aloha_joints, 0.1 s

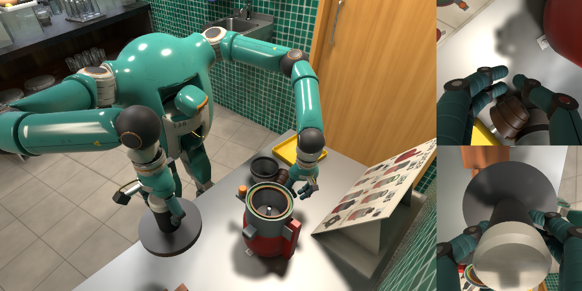R joints 95 73 -70 93 103 -97 -144, 476 -290 321, 0 1 -100, -99 -10 0, 43, tips 0 -29 145, 12 30 147, -12 30 146. L joints 91 38 -94 68 -81 70 -77, 550 133 92, -1 0 -100, -56 -83 0, 5, tips 0 13 145, 12 -9 147, -12 -10 147. Torso joints 486. Base. Camera 827 -401 802, -60 46 -65, 64 76 -6
[1.584, 0.656, -1.632, 1.179, -1.419, 1.227, -1.350, 0.04, 0.000, 0.013, 0.145, 0.012, -0.009, 0.147, -0.012, -0.010, 0.147, 1.656, 1.276, -1.228, 1.631, 1.804, -1.686, -2.505, 0.34, 0.000, -0.029, 0.145, 0.012, 0.030, 0.147, -0.012, 0.030, 0.146, 0.486, 0.000, 0.000, 0.000]

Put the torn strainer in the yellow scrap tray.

[1.584, 0.656, -1.633, 1.180, -1.419, 1.227, -1.350, 0.33, 0.000, 0.031, 0.145, 0.012, -0.029, 0.147, -0.012, -0.029, 0.146, 1.657, 1.276, -1.227, 1.631, 1.804, -1.687, -2.505, 0.22, 0.000, 0.004, 0.131, 0.012, 0.002, 0.138, -0.012, 0.003, 0.137, 0.486, 0.000, 0.000, 0.000]
